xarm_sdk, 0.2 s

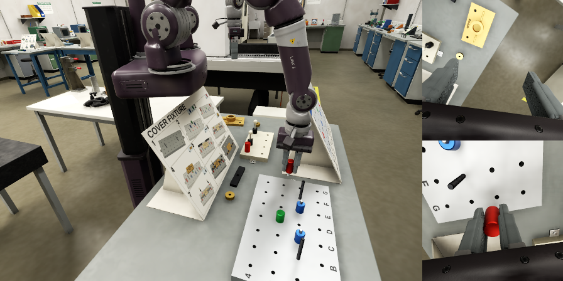R 401 -271 95, -1 0 -100, -94 34 1, 21. L 278 332 334, -1 0 -100, -1 100 0, 94. Base. Camera 174 -839 521, -2 87 -49, 100 0 -4
right.set_servo_cartesian([400.9, -271.3, 95.2, 179.2, -0.2, -110.0])
right.set_gripper_position(190)
left.set_servo_cartesian([277.8, 331.7, 333.8, -179.9, -0.6, -179.6])
left.set_gripper_position(850)
base.move(0.0, 0.0, 0.0)

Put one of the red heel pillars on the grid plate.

right.set_servo_cartesian([434.7, -284.4, 78.3, 179.8, -0.3, -110.1])
right.set_gripper_position(104)
left.set_servo_cartesian([277.5, 331.6, 333.8, -179.9, -0.6, -179.6])
base.move(-0.1, 0.0, 0.0)
